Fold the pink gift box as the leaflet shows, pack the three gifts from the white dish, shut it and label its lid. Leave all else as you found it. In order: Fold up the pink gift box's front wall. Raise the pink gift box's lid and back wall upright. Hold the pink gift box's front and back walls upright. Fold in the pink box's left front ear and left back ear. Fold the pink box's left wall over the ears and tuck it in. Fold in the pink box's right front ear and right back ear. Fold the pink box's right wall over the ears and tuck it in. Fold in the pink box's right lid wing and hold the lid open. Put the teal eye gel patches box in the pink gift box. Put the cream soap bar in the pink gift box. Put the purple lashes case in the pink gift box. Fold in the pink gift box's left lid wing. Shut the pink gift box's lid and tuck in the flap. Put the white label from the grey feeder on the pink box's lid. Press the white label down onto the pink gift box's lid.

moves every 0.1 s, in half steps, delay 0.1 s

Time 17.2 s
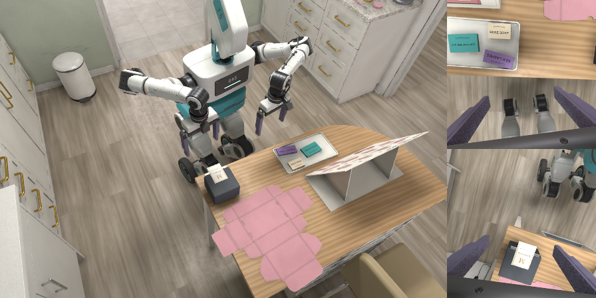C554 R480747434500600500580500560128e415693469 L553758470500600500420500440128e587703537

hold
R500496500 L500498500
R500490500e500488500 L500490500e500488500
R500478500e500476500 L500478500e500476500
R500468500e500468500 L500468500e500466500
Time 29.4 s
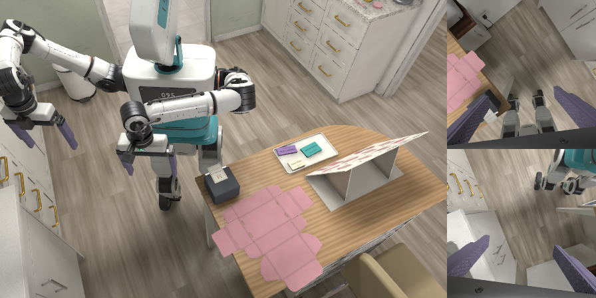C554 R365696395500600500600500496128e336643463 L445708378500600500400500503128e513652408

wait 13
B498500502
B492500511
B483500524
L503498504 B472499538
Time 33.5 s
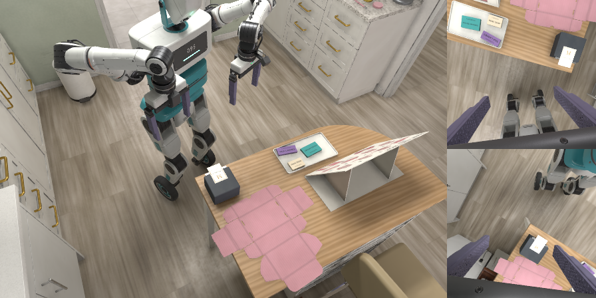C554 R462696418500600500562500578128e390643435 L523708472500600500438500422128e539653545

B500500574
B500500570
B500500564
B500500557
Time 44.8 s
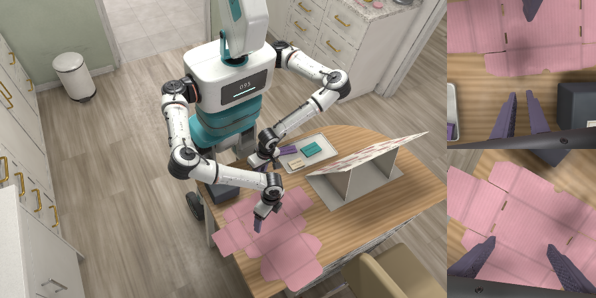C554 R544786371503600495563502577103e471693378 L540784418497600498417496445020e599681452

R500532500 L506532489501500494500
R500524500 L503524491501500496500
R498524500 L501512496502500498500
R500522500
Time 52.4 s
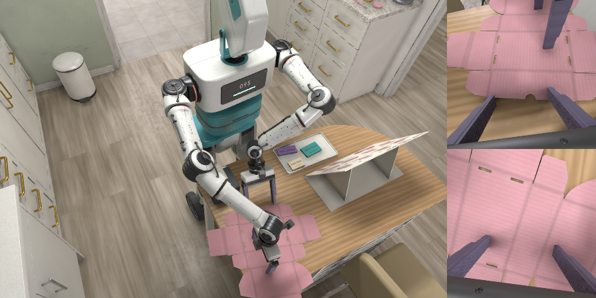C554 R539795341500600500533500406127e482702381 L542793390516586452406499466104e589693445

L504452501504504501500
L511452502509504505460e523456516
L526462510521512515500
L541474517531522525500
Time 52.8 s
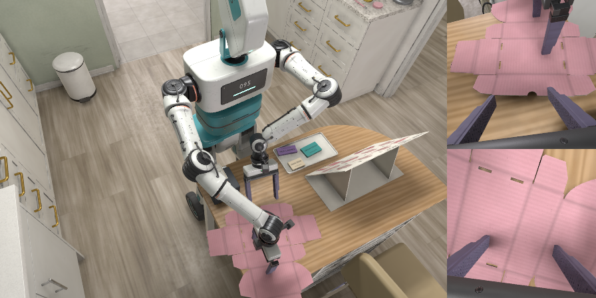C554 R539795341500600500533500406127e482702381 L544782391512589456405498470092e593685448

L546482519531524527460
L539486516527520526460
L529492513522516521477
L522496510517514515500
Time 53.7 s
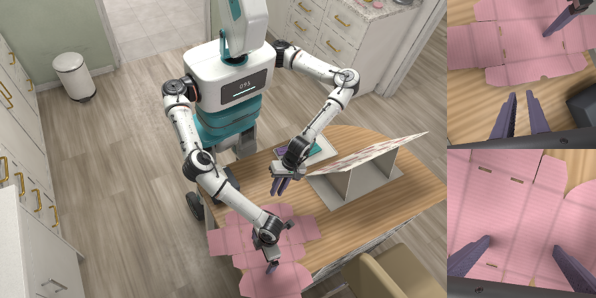C554 R539795341500600500533500406127e482702381 L555777397482597482403480487020e613686462

hold
L501504496
hold
hold
L502502498
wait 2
R501520506502496500500 L491504508500496502500
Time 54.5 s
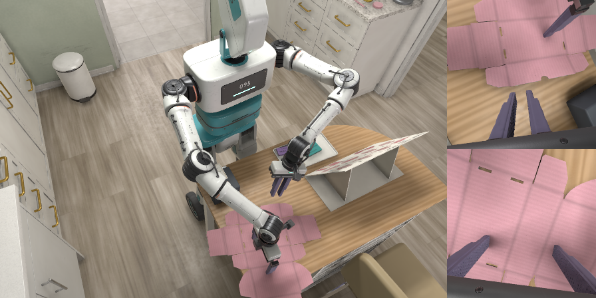C554 R539795341500600500533500406127e482702381 L555777396483597482403480487020e613686462

R504522513502490500500 L481504519499492504500
R508522525502482500500 L472504527497490507500e505490507
R510524535500478500500 L465504534497488509500e508486511
R514524544502474500500 L461504543498486511500
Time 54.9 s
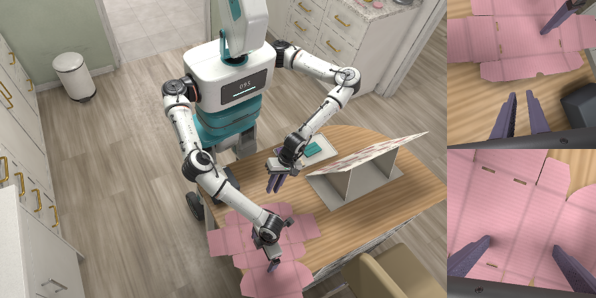C554 R540795343500600500540500408126e481702381 L551778401480596479405476481020e614685463

R512524547502472500500 L457504546498484513500
R512524549500472500500 L455504546498484513500
R512524549500474500500 L457504544498484513500
R510524545502476500500 L462506539498486511500
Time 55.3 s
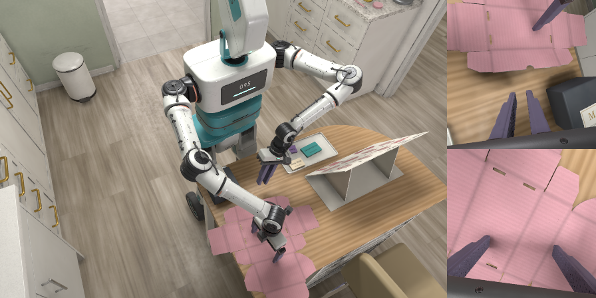C554 R543795350500600500556500417126e480700380 L541779412475593474410468471020e616684465

R509524541502480500500 L469510534497488509500
R506524534502484500500 L479518522499492506500e502514498
R505524528502488500500 L488526512499494504500e495518493
L495528505e497520494
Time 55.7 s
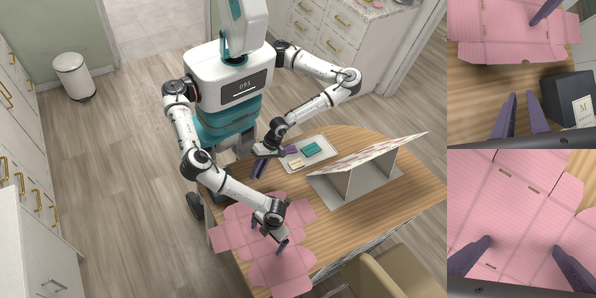C554 R545795356500600500566500425126e480699380 L535781418472591470415462464020e617687465

L500524502e497518496
R500524512 L502514498e502510500
R500524510502498500500
hold
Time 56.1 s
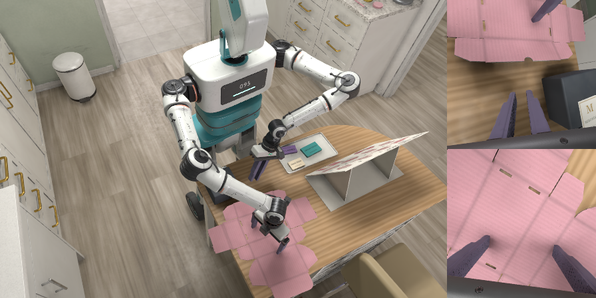C554 R545795356500600500566500425126e480699380 L534785419471591470415461464020e616691464

hold
hold
L502500498
L502498498
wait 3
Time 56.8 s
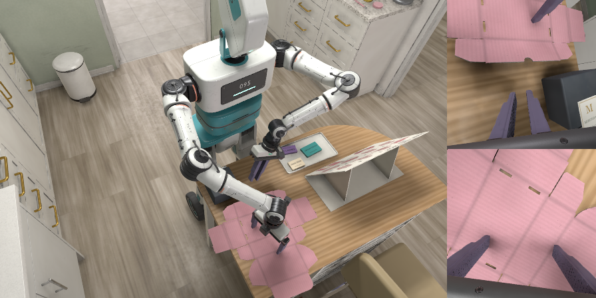C554 R545795356500600500566500425126e480699380 L534785419472591470415462464020e616691464

R499524508 L522510486502510500500
R499526504 L545518476502522500500
L556522470500526502500
L553522469500526502500
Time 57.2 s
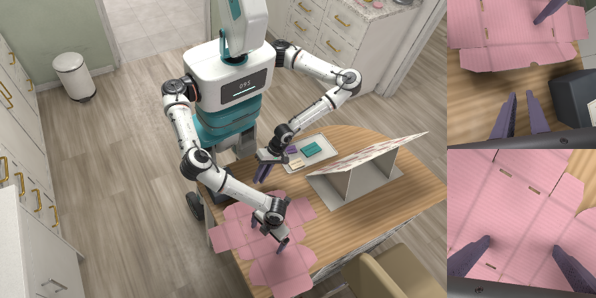C554 R545795356500600500566500425126e480699380 L541787416469591474412462473020e618690466

L541520467500518500500
L523518470500510500500
L512512478
L507504483498502500500
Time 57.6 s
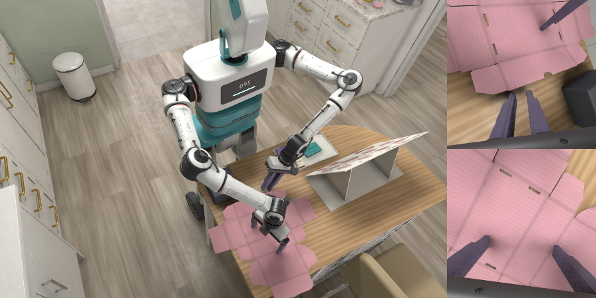C554 R545795356500600500566500425126e480699380 L548791409465591478410461483020e620692468

L504492485486500511500
L504480487473500523500
L507472483478500526500
L507470479490500524500
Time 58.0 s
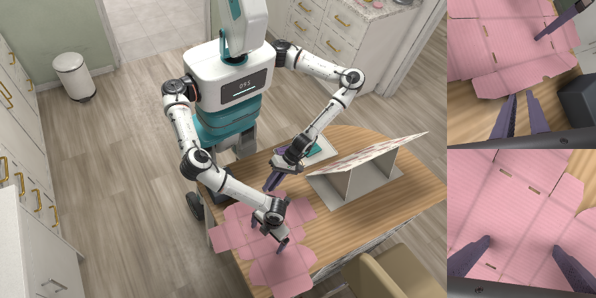C554 R545795356500600500566500425126e480699380 L549788407456583467414450489020e624695474

L507470470497500519500
L508474466500502512500
L511478460501502506500
L515486457503500504500e491506485
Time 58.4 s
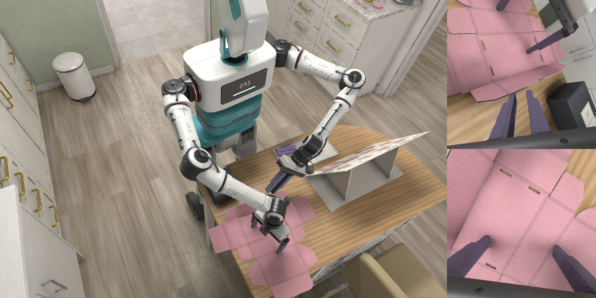C554 R545795356500600500566500425126e480699380 L551782401445576465421439491020e628700480

L515494455
L515502455
L513512459
L512516463
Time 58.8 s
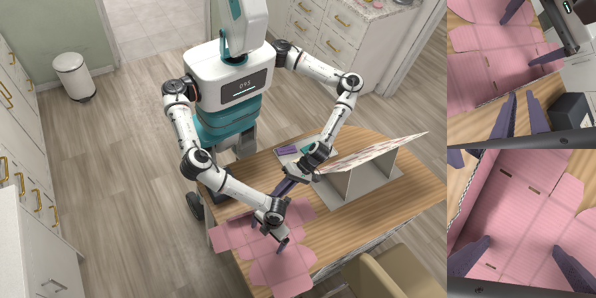C554 R545795356500600500566500425126e480699380 L554780392445576467422439490020e625703476

L508514476
L504506489498498498503
L505482505499496496500
L509458517501494494516
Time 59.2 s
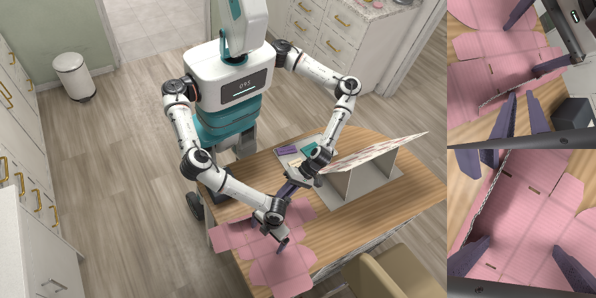C554 R545795356500600500566500425126e480699380 L555781389445576466421439490020e624705474

L507450519500494488500
L503458520499494484500e503420506
L500478512500496488500e498444500
L500494502e498482498
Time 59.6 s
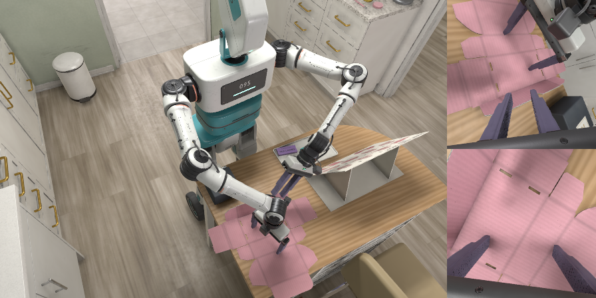C554 R545795356500600500566500425126e480699380 L556771393454581463417446486036e626692476

hold
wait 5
L502504498
hold
L502504498
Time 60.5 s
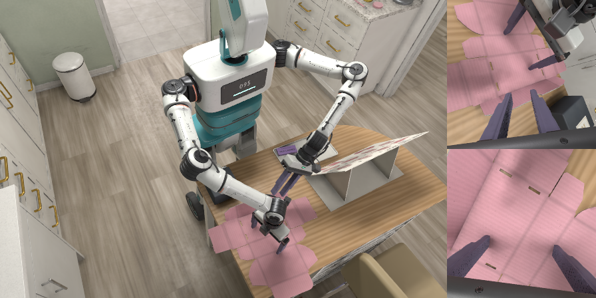C554 R545795356500600500566500425126e480699380 L556771393455581463416447486036e625690476

hold
hold
R499510504 L495500497504494487524
R498494502 L489498494505488473540
R498474498 L484498487506488464540
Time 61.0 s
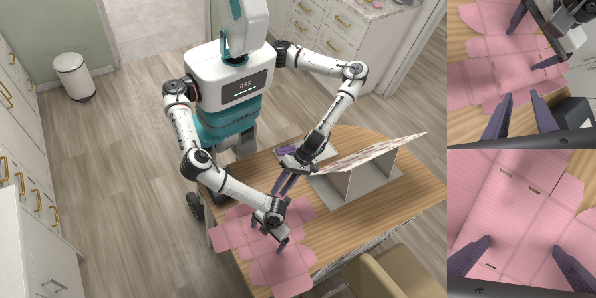C554 R545795356500600500567500425127e480699380 L555771393462585463413453483037e624687475

R498458486502502500500 L484502480508488464540e419436431
R490468463506518497500 L485512472508488466529
R483484436509536494500 L482522465511490468518
R479492426511544494500 L478540457511490468500
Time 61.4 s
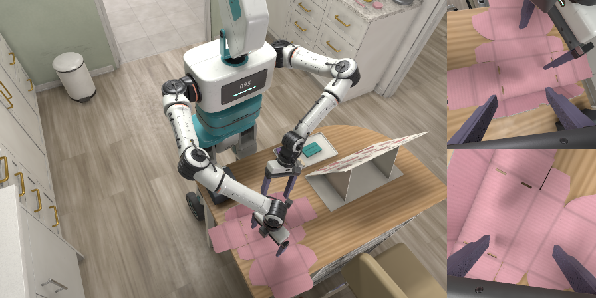C554 R543788350501600503559502419127e478696379 L552773388489594466406479473104e607673460

R482494428511542494500 L476558455509490470500
R487506447507530495500 L480570469507494479500
R491518469504518497500 L487570484502496489500e460566470
R495514485 L492558501499498496500e494564487
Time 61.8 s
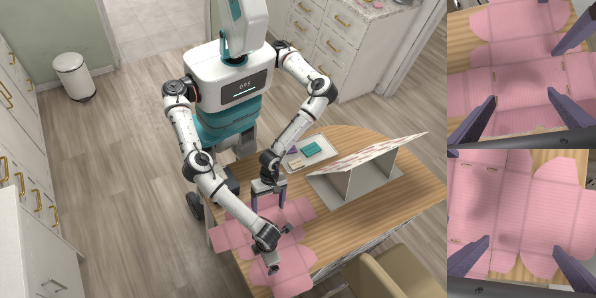C554 R539788337507599510536506407127e481702381 L547785380509596473406499466104e587680446

L492542515500500498500e508542499
L487522529500498500500e506516501
L480510540500494500500
R500500500500502500500 L478502538500488500500
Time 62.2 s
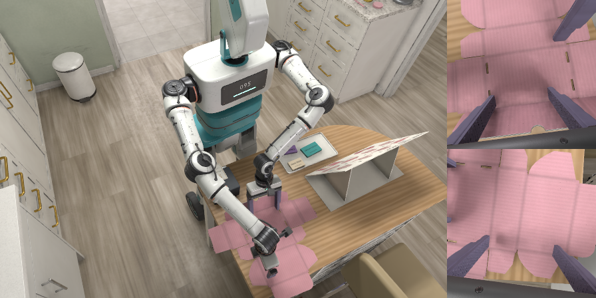C554 R539789336507599510534506406127e483704381 L544793384510596473407500464104e586690444

L478502536500484500500
L475502535500484500500e493506497
L475502535500484500500e502516500
L481500530500486500500
